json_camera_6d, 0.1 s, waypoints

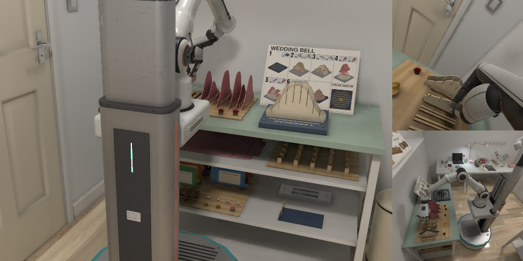R -25 -280 2115, -10 92 37, -90 -24 37, 0, tips 21 57 176, 23 74 179, 9 63 91, -14 58 81, -31 59 73. Base. Camera 1372, 2 -94 -35
{"arm": {"position": [-0.025, -0.280, 2.115], "rotation": [-0.433, 0.292, -0.853, -0.896, -0.243, 0.371], "gripper": 0.000, "thumb": [0.021, 0.057, 0.176], "index": [0.023, 0.074, 0.179], "middle": [0.009, 0.063, 0.091], "ring": [-0.014, 0.058, 0.081], "little": [-0.031, 0.059, 0.073]}, "base": [0.000, 0.000, 0.000]}

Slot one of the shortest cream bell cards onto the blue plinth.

{"arm": {"position": [-0.014, -0.328, 2.087], "rotation": [-0.439, 0.295, -0.849, -0.894, -0.239, 0.379], "gripper": 0.000, "thumb": [0.022, 0.068, 0.172], "index": [0.025, 0.063, 0.174], "middle": [0.009, 0.064, 0.089], "ring": [-0.015, 0.060, 0.080], "little": [-0.030, 0.059, 0.072]}, "base": [0.000, 0.000, 0.000]}
